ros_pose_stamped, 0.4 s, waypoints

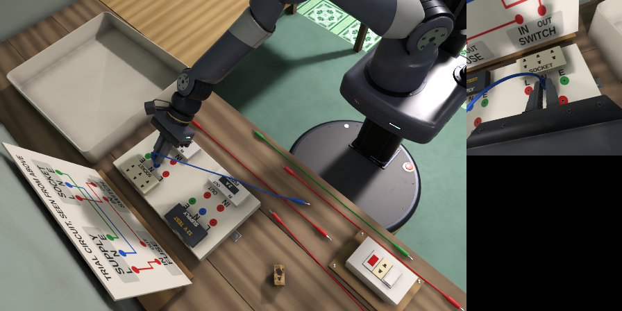R 664 -313 55, 71 -3 -70, -4 -100 0, 9. Camera 827 195 853, -33 -39 -86, -70 71 -6
pose: {position: {x: 0.6644, y: -0.3127, z: 0.0546}, orientation: {x: 0.922, y: -0.020, z: 0.388, w: 0.009}}
gripper: {position: 0.0094}

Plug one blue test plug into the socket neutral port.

pose: {position: {x: 0.6636, y: -0.3125, z: 0.0368}, orientation: {x: 0.923, y: -0.020, z: 0.385, w: 0.011}}
gripper: {position: 0.0000}
